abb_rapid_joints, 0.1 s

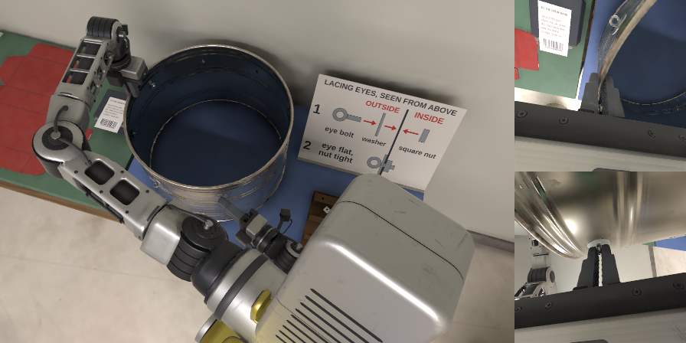R joints 31 -3 -91 94 -12 -7 -47, 193 309 205, 1 100 0, 0 0 -100, 6. L joints 48 102 -55 69 -80 86 -7, 261 682 265, 0 1 -100, 41 -91 -1, 8. Torso joints 476. Base. Camera -7 46 1117, 32 25 -91, 64 -77 1
T_ROB_R: MoveAbsJ [31.0,-2.9,-90.9,94.0,-11.8,-7.3,-47.2], vmax, fine, tool0;
T_ROB_R: g_MoveTo 6.3;
T_ROB_L: MoveAbsJ [47.9,101.9,-55.3,68.9,-80.5,86.5,-6.5], vmax, fine, tool0;
T_ROB_L: g_MoveTo 7.5;
Set_torso [475.6];
Set_base [0.0,0.0,0.0];

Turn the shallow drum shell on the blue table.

T_ROB_R: MoveAbsJ [31.8,-3.2,-91.6,93.6,-11.2,-6.7,-46.8], vmax, fine, tool0;
T_ROB_R: g_MoveTo 0.4;
T_ROB_L: MoveAbsJ [48.0,102.1,-55.2,69.4,-80.2,86.8,-7.5], vmax, fine, tool0;
T_ROB_L: g_MoveTo 0.2;
Set_base [-0.1,0.0,0.0];
